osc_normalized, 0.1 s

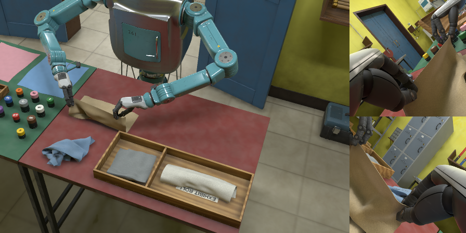R 578 -145 836, 37 39 -84, 70 48 53, 0, tips 13 39 126, 19 49 125, 5 49 126. L 578 82 850, 25 -46 -85, -52 67 -52, 0, tips 14 -46 122, 20 -53 125, 4 -55 125. Base. Camera 1621 640 2025, -68 -20 -70, -34 94 6

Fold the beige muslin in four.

[0.018, -0.001, 0.024, -0.004, 0.031, -0.014, 1.00, 0.000, 0.000, 0.000, 0.000, 0.000, 0.000, 0.000, 0.000, 0.000, 0.012, 0.002, 0.024, 0.009, 0.026, 0.000, 1.00, 0.000, 0.000, 0.000, 0.000, 0.000, 0.000, 0.000, 0.000, 0.000, 0.000, 0.000, 0.000]
